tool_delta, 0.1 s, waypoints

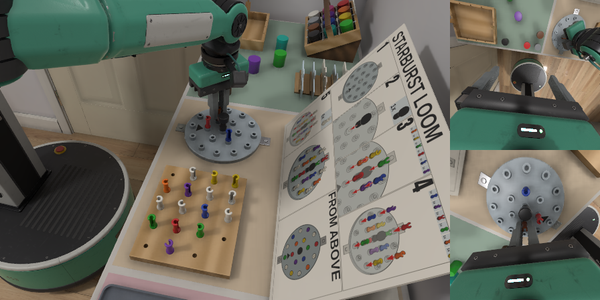R 3 461 542, 0 100 0, -85 0 -52, 11. L -45 183 739, 0 100 0, -22 0 -98, 110. Camera 1302, 3 73 68, 100 -4 0

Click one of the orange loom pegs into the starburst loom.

R500500513500500500489 L500500500
